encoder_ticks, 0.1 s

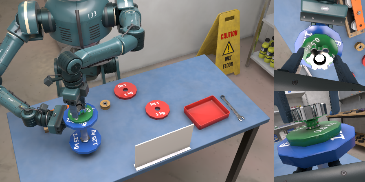R joints 50 39 -62 89 -29 32 -92, 536 -19 168, 26 97 0, 97 -26 2, 27. L joints 102 -1 -86 54 -83 101 -55, 534 -26 244, -1 1 -100, -93 36 1, 68. Torso joints 409. Base. Camera 1321 56 1056, -71 12 -69, 17 99 0
2619,2492,1340,3061,1718,2417,1002,27,3205,2039,1071,2660,1107,3193,1419,68,409,0,0,2048

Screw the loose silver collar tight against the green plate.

2617,2491,1342,3061,1718,2417,999,8,3210,2039,1062,2664,1114,3187,1737,68,409,0,0,2048
